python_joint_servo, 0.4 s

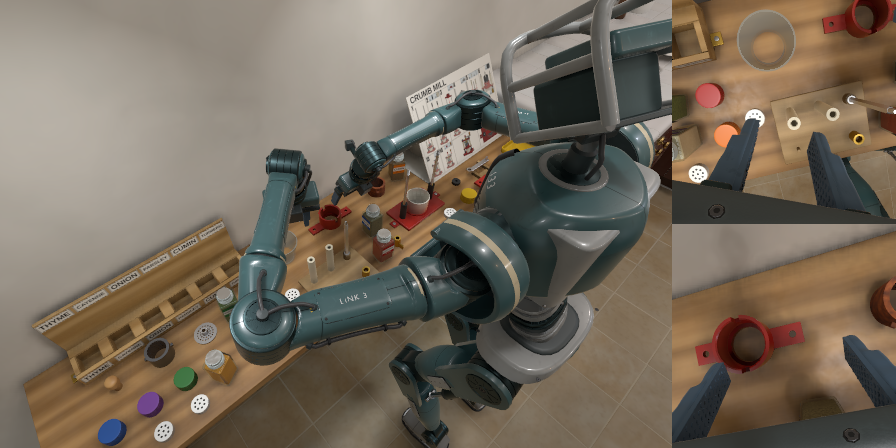R joints 81 3 -95 82 -123 81 86, 515 59 116, 42 -2 -91, -5 -100 0, 95. L joints 107 72 -98 117 -86 84 20, 424 303 248, 19 -8 -98, -44 -90 -2, 42. Torso joints 413. Base. Camera -95 575 905, 52 -39 -76, -64 -77 -4
right.servo_j([1.421, 0.055, -1.654, 1.438, -2.143, 1.421, 1.506])
right.gripper.move(0.095)
left.servo_j([1.876, 1.256, -1.707, 2.049, -1.501, 1.474, 0.342])
left.gripper.move(0.042)
torso.move(0.413)
base.move(0.000, 0.000, 0.000)

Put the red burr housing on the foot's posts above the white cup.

right.servo_j([1.364, -0.132, -1.676, 1.176, -2.170, 1.351, 1.462])
left.servo_j([1.868, 1.364, -1.704, 1.804, -1.473, 1.560, -0.088])
